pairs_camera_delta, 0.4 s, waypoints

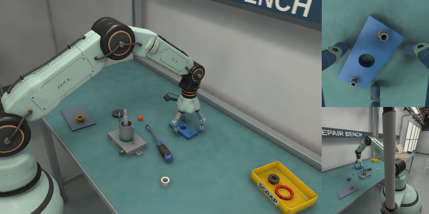R 104 78 1178, -3 83 55, 77 -33 55, 94, tips 0 -55 147, 48 28 147, -48 28 147. Base. Camera 1591, 3 -83 -55

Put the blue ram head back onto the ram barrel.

position x=+0 y=+3 z=+2 grip=-8 thumb thumb_x=+0 thumb_y=+6 thumb_z=+0 index index_x=-5 index_y=-3 index_z=+0 middle middle_x=+5 middle_y=-3 middle_z=+0
